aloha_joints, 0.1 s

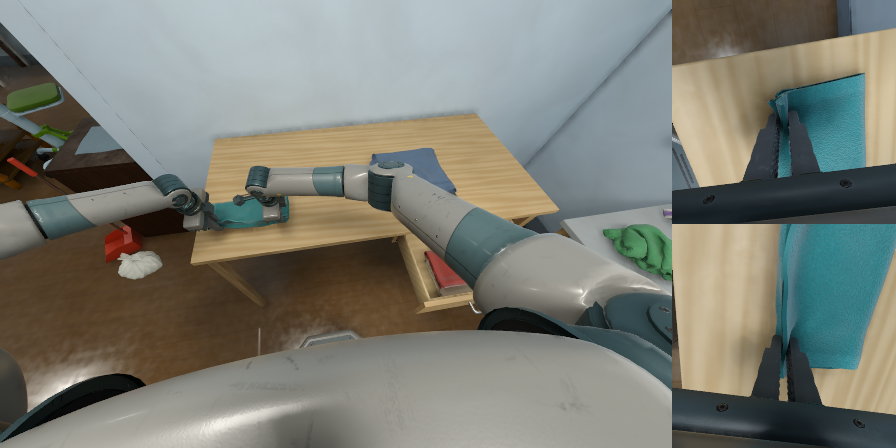R joints 63 -3 -90 71 -128 79 -13, 622 127 823, 21 0 -98, 98 0 21, 8. L joints 72 52 -103 95 65 -56 -38, 624 356 821, 21 -1 -98, 98 -1 21, 12. Torso joints 813. Base. Head -9 57. Camera 123 -8 1524, 53 -8 -84, -15 -99 0
[1.248, 0.904, -1.790, 1.653, 1.129, -0.986, -0.658, 0.10, 1.102, -0.045, -1.571, 1.232, -2.232, 1.385, -0.225, 0.06, 0.813, 0.000, 0.000, 0.000, -0.151, 1.001]

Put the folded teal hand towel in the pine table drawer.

[1.253, 0.906, -1.789, 1.656, 1.133, -0.992, -0.660, 0.05, 1.105, -0.044, -1.569, 1.234, -2.229, 1.389, -0.225, 0.06, 0.813, 0.000, 0.000, 0.000, -0.151, 1.000]
